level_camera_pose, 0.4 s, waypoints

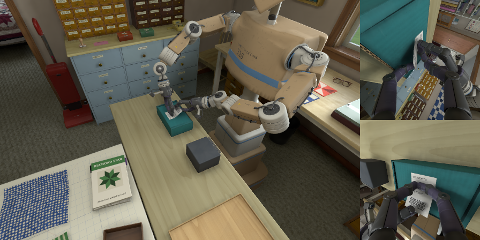R -46 711 777, 22 87 -45, -39 50 77, 0, tips 0 -12 146, 0 0 143. L -5 685 795, -85 44 28, -51 -82 -27, 17, tips 0 16 146, 0 -17 147. Base. Camera 781, 0 70 71, 100 0 0
R489678444522587455461550577000t500500500i500500500 L499671449415544528449418473017t500500500i500500500 B500500500

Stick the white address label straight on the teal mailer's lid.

R489679444523587456461550578000t500504498i500503502 L499670449415544529449418473023t500501500i500496499
